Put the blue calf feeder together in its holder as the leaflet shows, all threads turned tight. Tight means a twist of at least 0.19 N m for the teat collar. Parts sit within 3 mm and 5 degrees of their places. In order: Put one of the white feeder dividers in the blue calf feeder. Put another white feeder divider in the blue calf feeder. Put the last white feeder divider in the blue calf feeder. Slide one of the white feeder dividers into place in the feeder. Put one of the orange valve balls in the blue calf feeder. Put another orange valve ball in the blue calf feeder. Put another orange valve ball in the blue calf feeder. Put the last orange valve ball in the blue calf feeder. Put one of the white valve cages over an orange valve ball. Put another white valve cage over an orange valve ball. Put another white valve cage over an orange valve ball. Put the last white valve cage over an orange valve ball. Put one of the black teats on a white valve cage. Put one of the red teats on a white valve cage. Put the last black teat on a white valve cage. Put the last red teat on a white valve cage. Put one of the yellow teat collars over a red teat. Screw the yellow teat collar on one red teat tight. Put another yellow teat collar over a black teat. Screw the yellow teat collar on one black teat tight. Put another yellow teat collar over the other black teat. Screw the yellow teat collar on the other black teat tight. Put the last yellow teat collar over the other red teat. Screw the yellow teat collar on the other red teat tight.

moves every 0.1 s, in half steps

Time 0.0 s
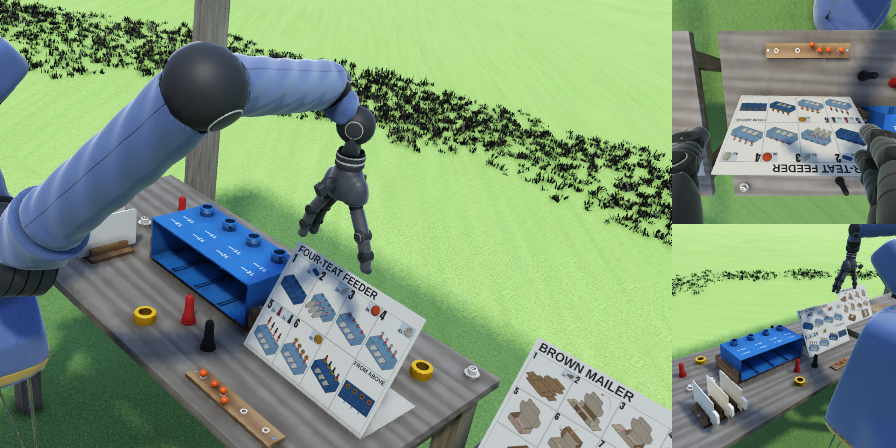C525 R524667582500600500434500575152t500408677i515590678m485590678e461565490

R496496501
R496496501
R496498501
Re508500499
hold
Re512496498
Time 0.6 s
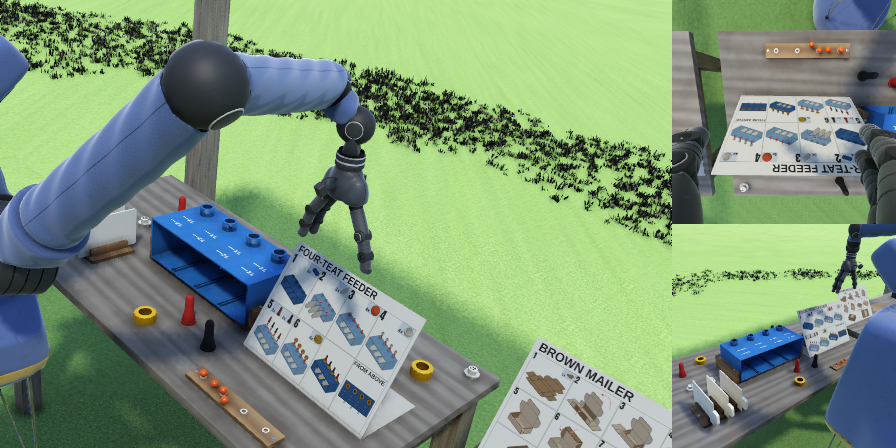C525 R524667582500600500434500575152t500408677i515590678m485590678e461564490

Re514496498
Re513492496
Re515494495
Re515490495
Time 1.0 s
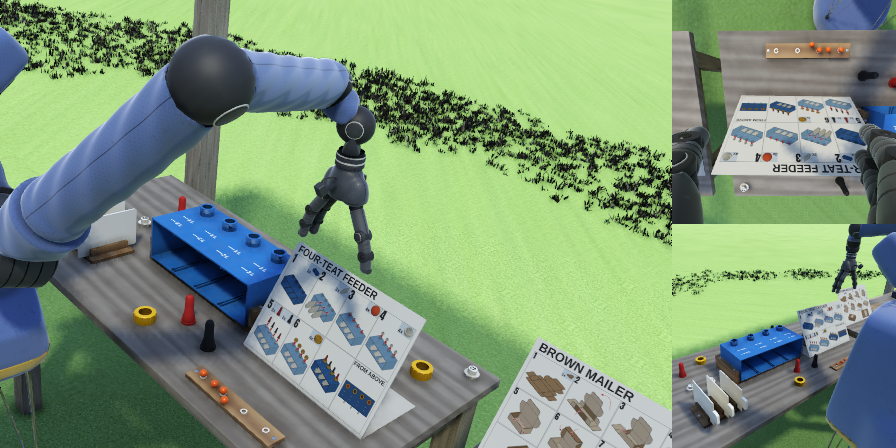C525 R524667582500600500434500575152t500408677i515590678m485590678e463562489

Re518490497
R498498500e518488497
Re518488497
Re519486495
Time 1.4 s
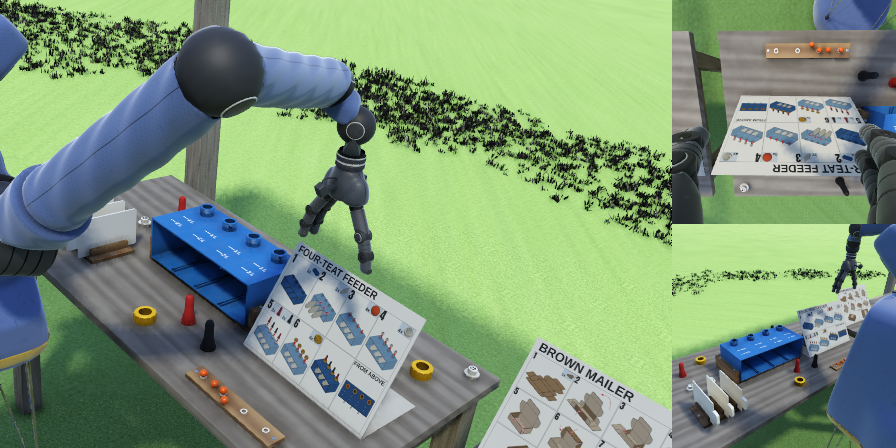C525 R524667582500600500434500575152t500408677i515590678m485590678e466558489

R496498501e519484495
Re522482496
Re522482496
Re522482496
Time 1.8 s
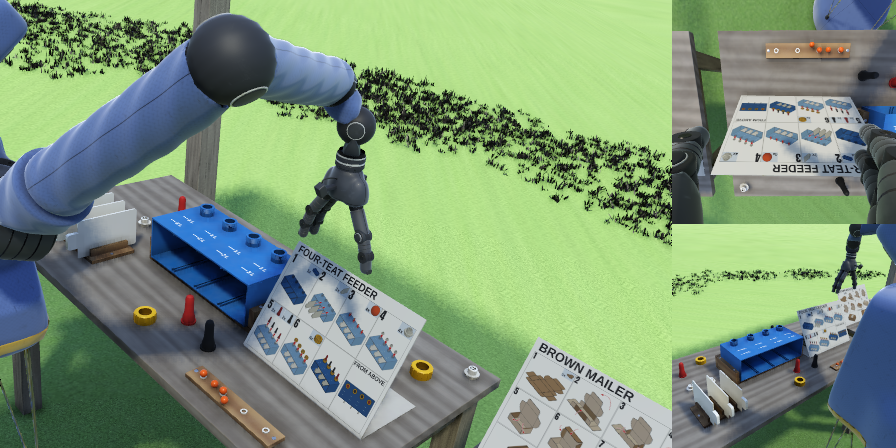C525 R524668582500600500434500575152t500408677i515590678m485590678e469553488

Re522482496
Re522482498
Re522482498
Re520482499
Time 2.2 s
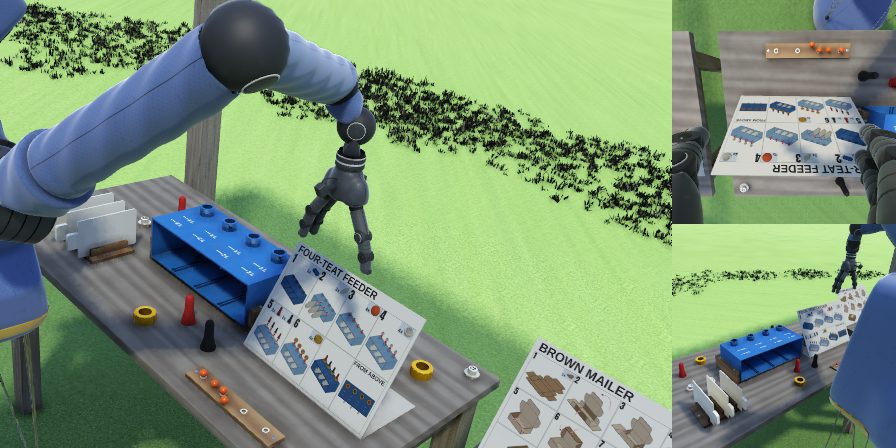C525 R524668582500600499434500575152t500408677i515590678m485590678e473548488

Re520482499
Re520482501
Re520482501
Re520482501
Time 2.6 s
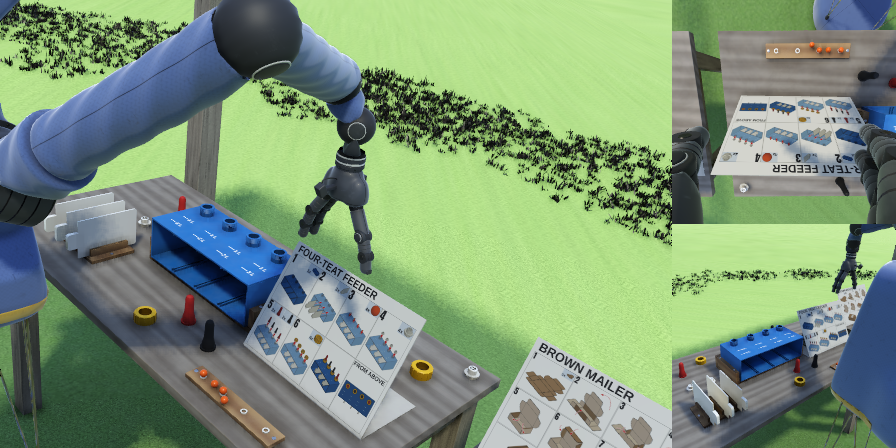C525 R524668582500600499434500575152t500408677i515590678m485590678e477543489

Re521482502
Re521482502
Re521482502
Re521480502
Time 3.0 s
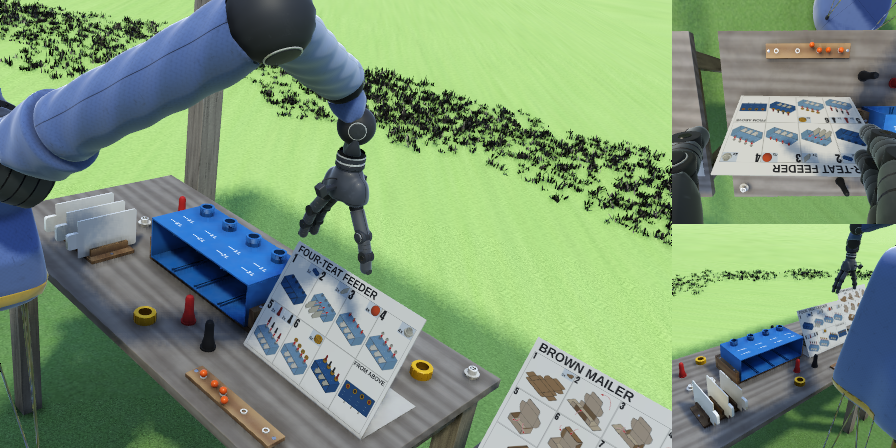C525 R524668582499600499434500575152t500408677i515590678m485590678e481538490

Re519480503
Re519482505
R498496500e519484503
Re519484503
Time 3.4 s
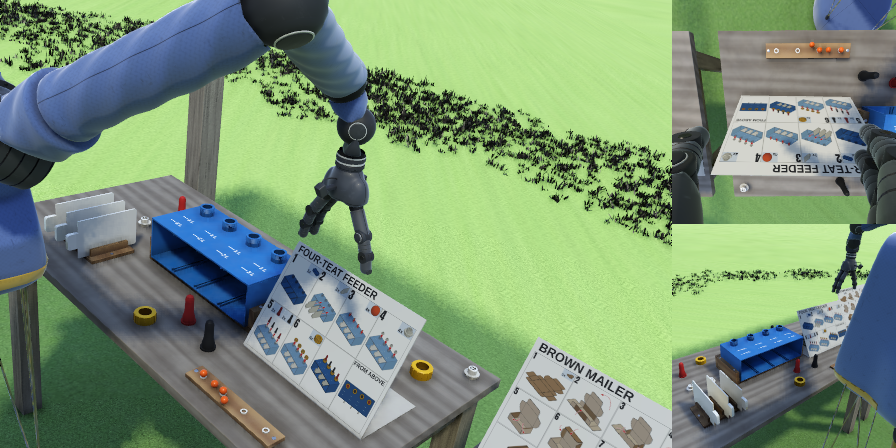C525 R524668582500600500434500575152t500408677i515590678m485590678e484532491

Re519484505
Re519484505
Re517484505
Re515486504
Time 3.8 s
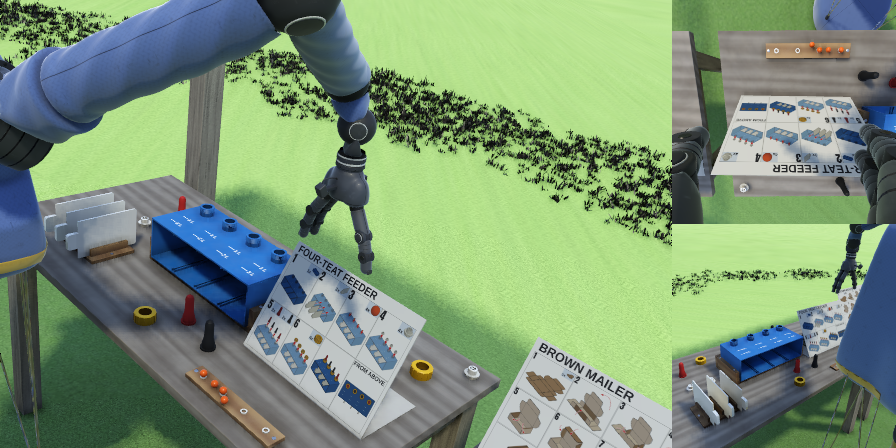C525 R524668582500600500434500575152t500408677i515590678m485590678e487527493

Re513492504
Re513494502
R496494501e511494502
R496494501e511494502
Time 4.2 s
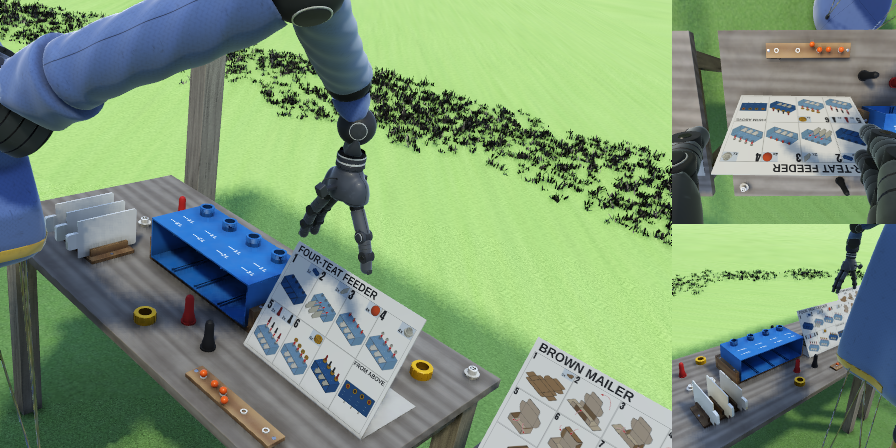C525 R524667582500600500434500575152t500408677i515590678m485590678e489525494

Re509496503
hold
Re506500501
hold
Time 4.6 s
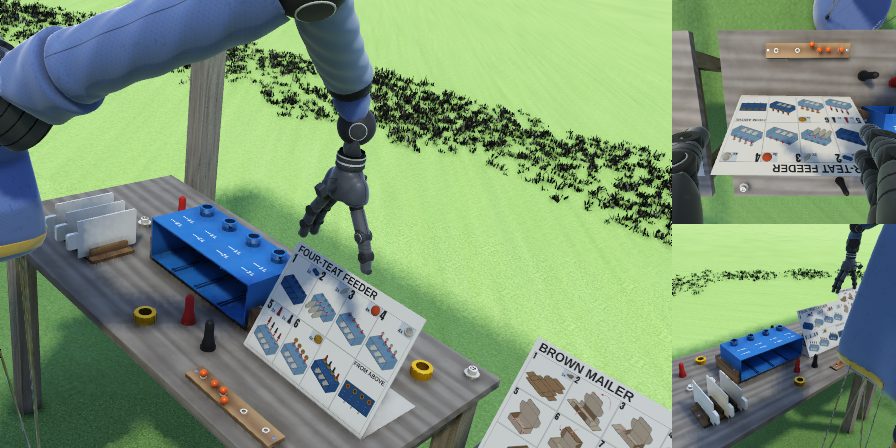C525 R524668582500600500434500575152t500408677i515590678m485590678e490523494

hold
hold
hold
R486500492t500501500i500499500m500499500
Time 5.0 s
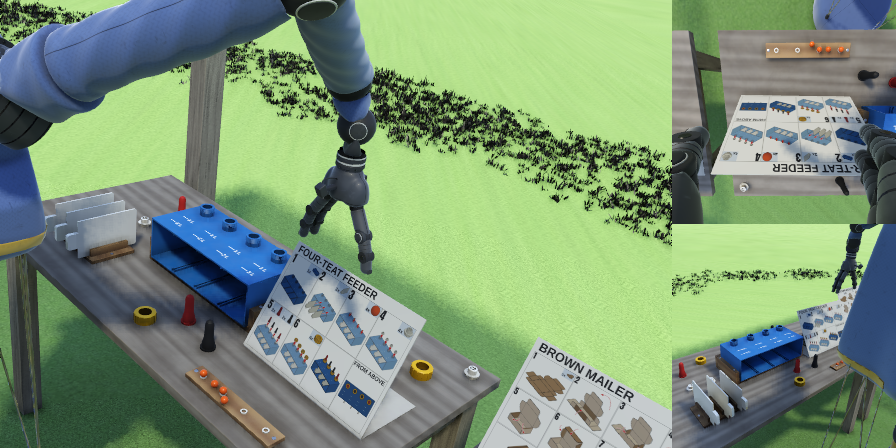C525 R524667582500600500434500575152t500408677i515590678m485590678e490523494

R474508480t500510500i500490500m500490500
R458516467t500512500i500488500m500488500
R448522458t500511499i500489499m500489499
R455520463t500508499i500490499m500490499
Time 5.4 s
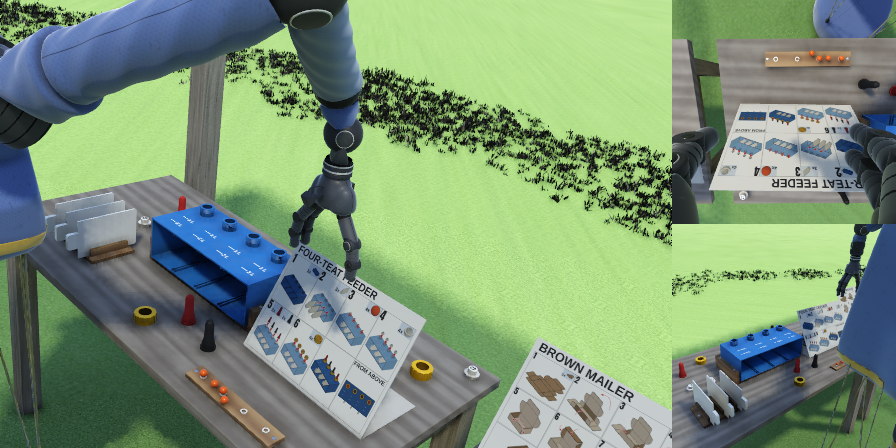C525 R516671575500600500434500575135t500420677i515578678m485578678e489525487

R470512477t500507500i500489500m500489500
R482504491t500506500i500488500m500488500
Rt500506500i500488500m500488500
Rt500507500i500488500m500488500
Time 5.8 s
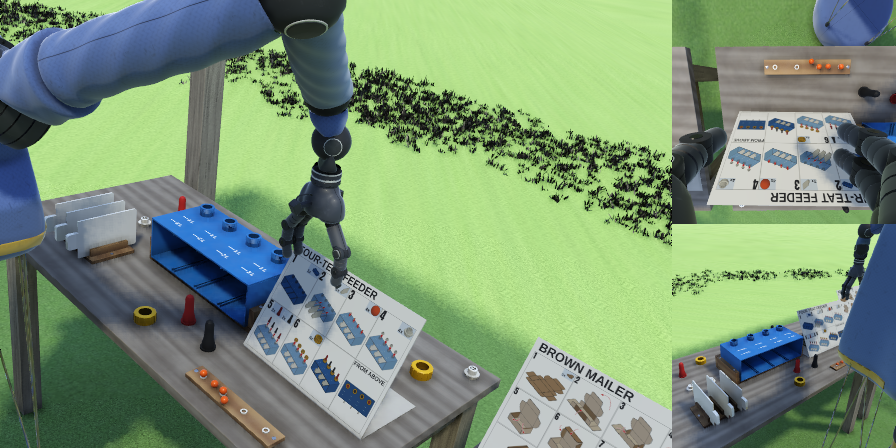C525 R512674572500600500434500575113t500428677i515564678m485564678e489527484

Rt500508500i500488500m500488500
Rt500508500i500488500m500488500
Rt500509500i500488500m500488500
R496496499t500509500i500488500m500488500
